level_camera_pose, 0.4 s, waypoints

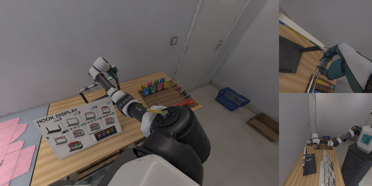R -203 484 648, 41 91 10, -32 4 95, 21, tips 16 30 124, 23 67 125, 6 66 125, -10 43 56, -22 42 51. Base. Head -56 46. Camera 732, 0 72 69, 100 0 0
R449621412541591510468504595021t500500500i500500500m500500500r500500500l500500500 B500500500 E500500

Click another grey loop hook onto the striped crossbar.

R423619414535591524442501582007t502523492i499488497m499488495
